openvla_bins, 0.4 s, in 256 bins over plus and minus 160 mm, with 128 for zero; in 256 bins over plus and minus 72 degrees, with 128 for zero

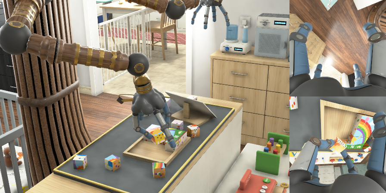R 42 132 1510, 24 86 44, 87 -39 30, 36, tips 0 -28 179, 131 0 169, 0 27 179, -134 0 167. L 403 -454 2464, 4 93 37, -39 36 -85, 195, tips 0 110 179, 110 0 179, 0 -110 179, -110 0 179. Base. Camera 801, -4 -93 -37

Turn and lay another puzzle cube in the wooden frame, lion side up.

135 123 149 134 84 101 28 128 128 128 128 128 128 128 128 128 128 128 128 128 128 128 128 128 128 255 128 128 128 128 128 128 128 128 128 128 128 128 128 128 128
